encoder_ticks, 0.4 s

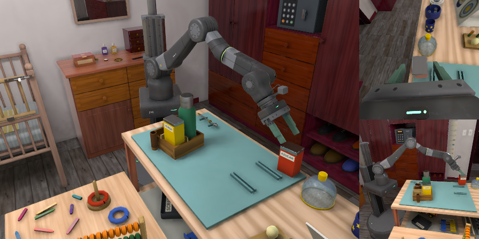R joints -31 62 42 0 30 0, 824 386 936, 61 37 -70, 51 -86 0, 74. Torso joints 405. Camera 1601 -97 1468, -87 11 -47, 15 99 -4
1693,2753,2529,2045,2394,2052,74,405

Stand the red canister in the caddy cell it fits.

1694,2783,2504,2046,2389,2051,74,405
